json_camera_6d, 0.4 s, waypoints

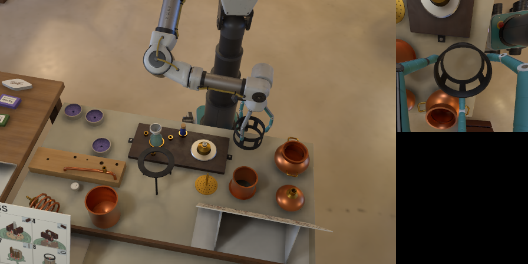R 208 -14 1604, -5 61 79, 56 -64 53, 114, tips 0 -60 199, 56 32 199, -57 33 199. Base. Camera 1365, 6 -61 -79
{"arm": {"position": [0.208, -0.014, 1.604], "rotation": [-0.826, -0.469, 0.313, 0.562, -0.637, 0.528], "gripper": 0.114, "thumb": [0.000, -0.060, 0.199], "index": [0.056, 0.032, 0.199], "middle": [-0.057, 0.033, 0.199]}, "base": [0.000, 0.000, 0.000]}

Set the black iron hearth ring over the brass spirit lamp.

{"arm": {"position": [0.074, -0.027, 1.532], "rotation": [-0.483, -0.708, 0.515, 0.874, -0.350, 0.337], "gripper": 0.099, "thumb": [0.000, -0.035, 0.198], "index": [0.020, 0.011, 0.195], "middle": [-0.021, 0.013, 0.196]}, "base": [0.000, 0.000, 0.000]}
